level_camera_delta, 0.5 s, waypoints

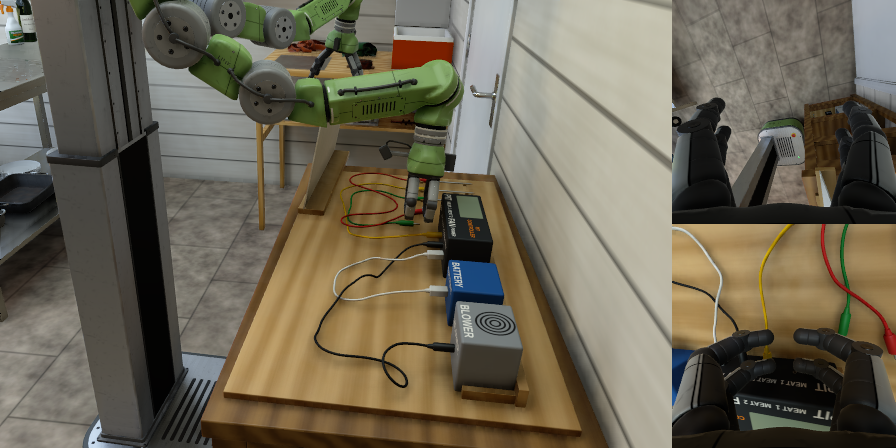R 171 473 992, -8 98 -17, 11 18 98, 19, tips 18 -17 130, 18 17 131, -18 18 131, -18 -17 131. L 13 367 1738, -12 98 15, 91 17 -38, 126, tips 18 74 147, 18 -74 147, -18 -74 147, -18 74 147. Base. Camera 535, 1 44 90, 100 -3 0

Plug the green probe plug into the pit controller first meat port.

R469505579520501495501t500500500i500501500m500500500r500500501 L500500500 B500500500
